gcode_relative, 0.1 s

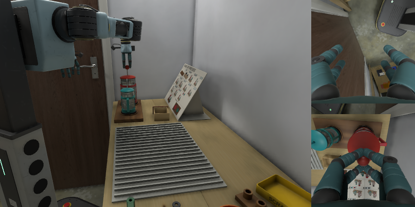R 584 -67 1035, 0 0 -100, 82 58 0, 0, tips 19 -3 130, 19 6 131, -19 5 130, -19 -5 130. L 383 204 999, 0 0 -100, -97 -26 0, 80, tips 19 48 131, 19 -48 131, -19 -48 131, -19 48 131. Base. Camera -474 -763 1201, 86 40 -32, 42 -91 -1

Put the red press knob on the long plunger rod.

T1 G91 G1 X1.1 Y0.0 Z-6.8
T2 G91 G1 X0.0 Y0.0 Z0.0 A0.0 B0.0 C0.0 S80.4
